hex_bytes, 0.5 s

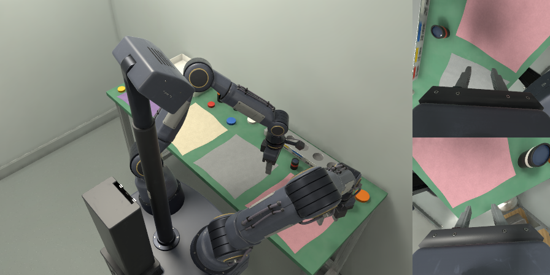R 379 1044 632, 0 100 0, 97 0 26, 46. L 222 1050 866, 0 100 0, -42 0 -91, 46. Base. Camera 2002, -2 72 70, 100 2 0

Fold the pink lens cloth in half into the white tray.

91979A98D8117FD45F94891E9599608107EEBF5951800800800
